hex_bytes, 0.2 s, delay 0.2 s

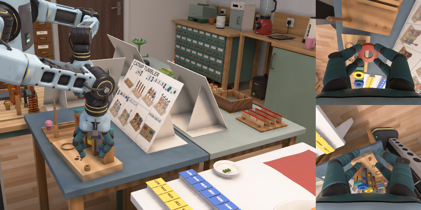R -170 491 896, -13 98 17, -98 -10 -17, 36, tips 18 -26 131, 19 26 131, -19 26 131, -19 -26 131. L -272 456 1287, 0 100 1, 76 0 65, 25, tips 20 19 130, 19 -22 130, -19 -21 131, -19 21 130. Base. Camera 661, 1 36 93, 100 -4 0

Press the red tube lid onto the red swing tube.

800800800800800800ACD80080080080080080080080080080080080075D7B18837F8809817E98800800800800800800800800800800800800800800800
